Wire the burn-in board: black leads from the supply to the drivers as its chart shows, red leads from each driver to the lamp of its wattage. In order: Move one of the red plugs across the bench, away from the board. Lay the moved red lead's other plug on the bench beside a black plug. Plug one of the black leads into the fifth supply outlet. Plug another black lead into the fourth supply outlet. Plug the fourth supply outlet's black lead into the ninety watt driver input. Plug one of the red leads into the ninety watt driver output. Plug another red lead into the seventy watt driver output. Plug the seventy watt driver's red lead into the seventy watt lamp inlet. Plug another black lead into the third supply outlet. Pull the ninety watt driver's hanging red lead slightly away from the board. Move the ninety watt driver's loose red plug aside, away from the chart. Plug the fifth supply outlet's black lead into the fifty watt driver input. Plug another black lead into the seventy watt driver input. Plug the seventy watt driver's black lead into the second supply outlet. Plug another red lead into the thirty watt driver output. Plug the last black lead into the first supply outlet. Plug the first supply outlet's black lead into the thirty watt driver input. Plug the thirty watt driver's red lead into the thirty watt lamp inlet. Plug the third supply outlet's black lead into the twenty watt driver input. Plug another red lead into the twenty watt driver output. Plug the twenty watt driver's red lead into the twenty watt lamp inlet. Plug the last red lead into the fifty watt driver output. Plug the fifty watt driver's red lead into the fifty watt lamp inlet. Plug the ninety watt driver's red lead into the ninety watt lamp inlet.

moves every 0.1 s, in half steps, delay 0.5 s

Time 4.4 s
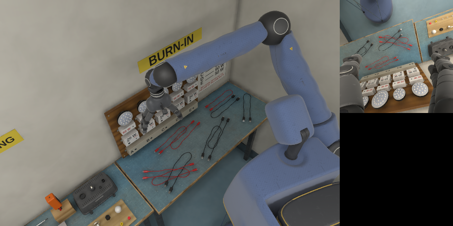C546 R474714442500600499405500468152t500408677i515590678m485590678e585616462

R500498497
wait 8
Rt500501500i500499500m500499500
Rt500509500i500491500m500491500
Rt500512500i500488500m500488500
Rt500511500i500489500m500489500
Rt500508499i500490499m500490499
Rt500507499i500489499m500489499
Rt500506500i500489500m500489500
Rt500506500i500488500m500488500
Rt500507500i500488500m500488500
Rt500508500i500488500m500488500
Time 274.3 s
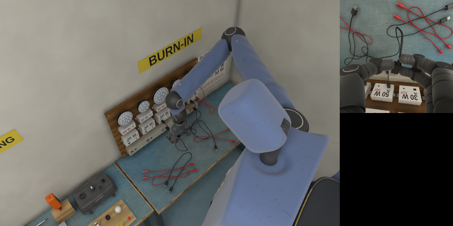C546 R483796476494598519425508435008t500484659i515514658m485516661e559666526

R443584553500486503500e496566493
R447572555500488503500
R450556555500490503500
R456544552501494501500
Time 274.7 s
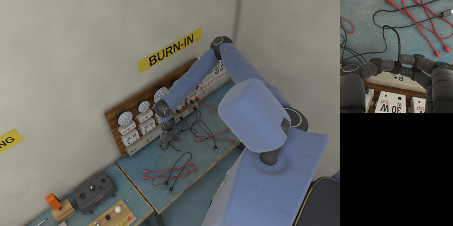C546 R469815482492598518434508425008t500484659i515514658m485516661e550678524

R463530544
R472520534
R483510523
R492504514t500514491
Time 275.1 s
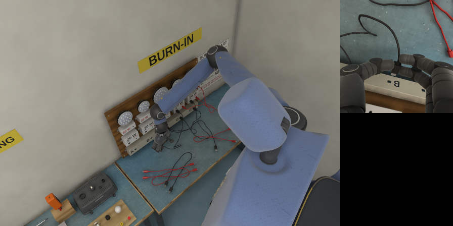C546 R457831493490598516441508419008t500484659i515514658m485516661e546688522

Rt500513492i500494497m500485493
Rt500511494i500496498m500487494
hold
hold
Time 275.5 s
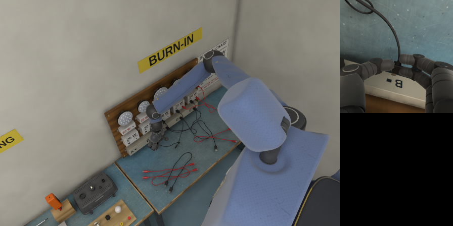C546 R451837500490598517442508419008t500485659i515514658m485516661e543692520

R496498504502500507500
R490498510503500511500e517502505
R489498514503500508500t500512493i500495498
R489498512501500504500t500511494
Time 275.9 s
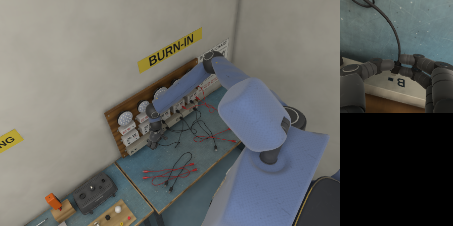C546 R450837501490598517442508419008t500484659i515514659m485516662e543692520

R492498509
R493500504
R494498503
R494498503
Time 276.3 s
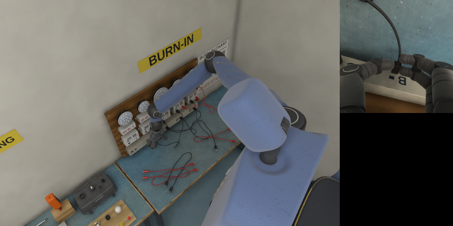C546 R448837503485597518442506419008t500484659i515515659m485516662e545692521

R494498503
R493498504t500512493i500494497
Rt500513492i500493496m500485493
Rt500514491i500492496m500484492
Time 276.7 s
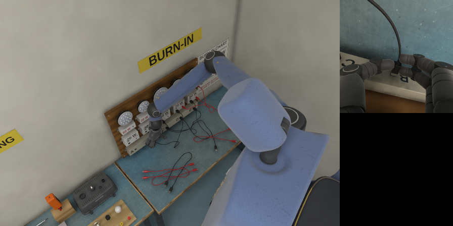C546 R447838505485597518441506419008t500484659i515515659m485516662e545692521

Rt500515490i500492495
hold
hold
R496496501
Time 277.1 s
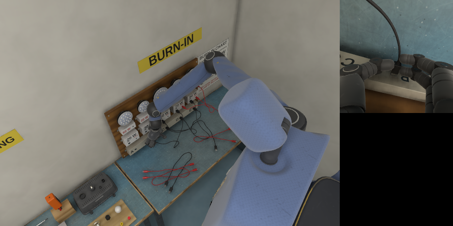C546 R446838506484597518441506419009t500484659i515515659m485516662e545693521

R493496504
R490496507
R487496510
R486496512
R486496512
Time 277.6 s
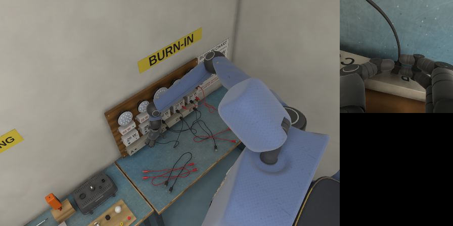C546 R446838507484597518441506419008t500485659i515514659m485516661e545693521

R490496507
hold
R494496503
R497496497
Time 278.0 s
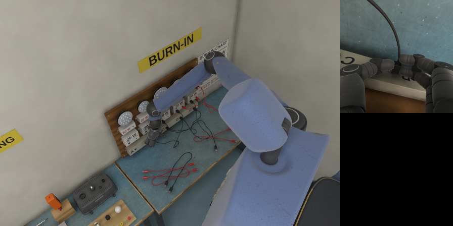C546 R445838508484597518441506419008t500485659i515514658m485516662e544693520

R499496496
R500496494
hold
R500496494
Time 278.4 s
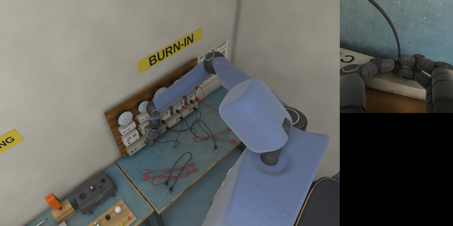C546 R445838508484597518441506419008t500485659i515514658m485516662e544693520

hold
hold
Rt500513492i500493497m500485493
Rt500505495i500499499m500493495
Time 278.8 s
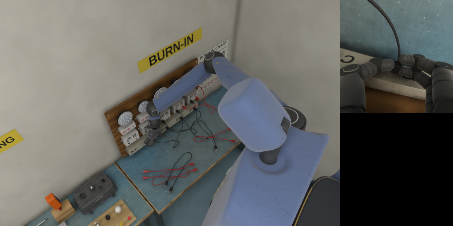C546 R445838508484597518441506419008t500485659i515514658m485516662e544693521

Rt500496499i500505502m500502498
R501496496t500493500i500507502m500506499
Rt500493500i500507502m500507499
Rt500495500m500505500
Rt500498500i500502500m500501500
hold
R503496494t500501500
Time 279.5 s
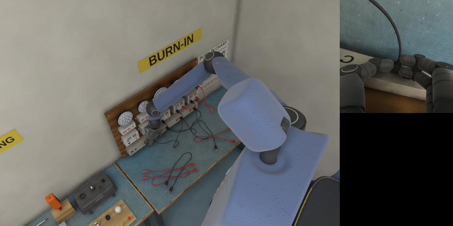C546 R445838507484597518441506419015t500481659i515518659m485518660e544693521

R507492490i500499500
R517482480e507488504
R528472468
R539464454500498500500
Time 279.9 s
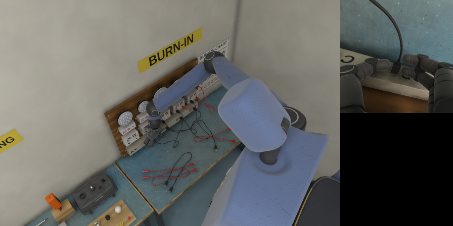C546 R445838507484597518441506419023t500476659i515522660m485522660e544693521

R550458443499494499500
R560452432499486499500
R567450425499480496500e541472515
R569450422499476496500e538470512
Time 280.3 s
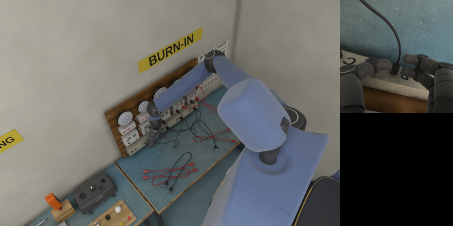C546 R448835504484597518441506419022t500477659i515521660m485521660e546690522

R565452424499474496500e533470509
R553456428497474494500
R537462433497476494500
R516468437496478496500
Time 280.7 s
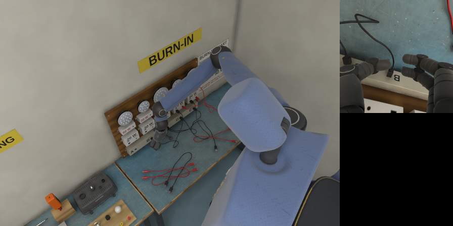C546 R460826491483597517449506414022t500477659i515521660m485521660e555686524

R495474442499480496500
R471478447499478496500e455486492
R448482450499476496500e437490484
R429488456499474496500e428492480
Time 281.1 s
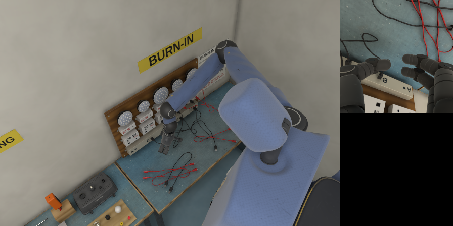C546 R471817476482598512465506406022t500477659i515521660m485521660e559680526

R414494462499472496500e422500474
R410502469499472496500e422504472
R416512472499474496500e427510472
R425524474500476497500e433518471
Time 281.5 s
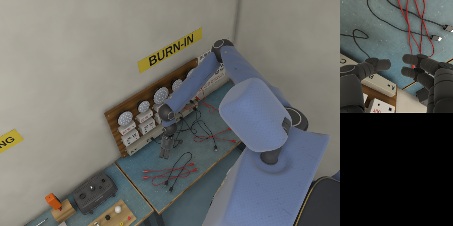C546 R466813466483598508481505402022t500477659i515521660m485521660e550678524

R435536478500478497500e440522473
R450554482500480497500
R463564486500480500500
R476572491500482500500
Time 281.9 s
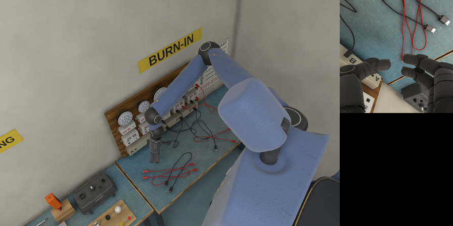C546 R446814459485599504502504400022t500477659i515521660m485521660e533678518

R489576495500486500500e480546483
R494570497500490500500
R500560497
R501542499
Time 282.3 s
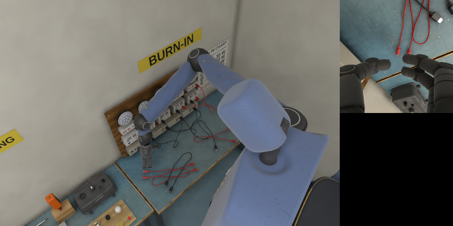C546 R436826455487599501517504402022t500477659i515521660m485521660e521684512

R503526497501500501500
R500512497
hold
hold
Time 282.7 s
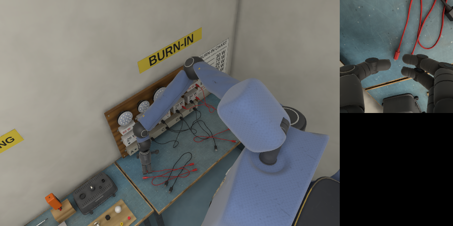C546 R435839455488599500523503403022t500477659i515521660m485521660e517693509

hold
hold
hold
R503498497
